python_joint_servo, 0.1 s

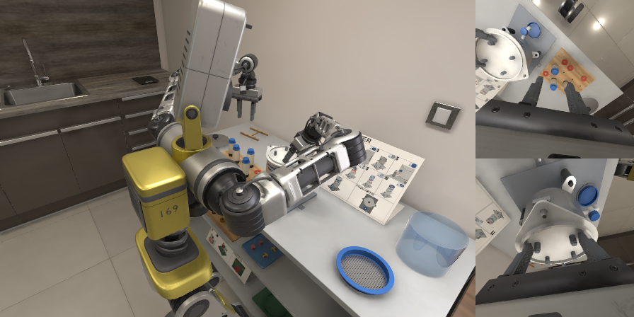R joints 105 7 -113 66 -47 58 132, 516 69 217, -3 45 -89, -100 -6 0, 88. L joints 115 56 -89 104 -70 108 -98, 400 255 353, 0 0 -100, -50 86 0, 45. Torso joints 415. Base. Camera -202 -550 767, 49 70 -53, 83 -56 3
right.servo_j([1.832, 0.125, -1.971, 1.153, -0.828, 1.020, 2.306])
right.gripper.move(0.088)
left.servo_j([2.011, 0.971, -1.546, 1.810, -1.220, 1.882, -1.716])
left.gripper.move(0.045)
torso.move(0.415)
base.move(0.000, 0.000, 0.000)

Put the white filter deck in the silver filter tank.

right.servo_j([1.843, 0.126, -1.966, 1.157, -0.824, 1.028, 2.311])
right.gripper.move(0.094)
left.servo_j([2.000, 0.988, -1.553, 1.826, -1.231, 1.870, -1.687])
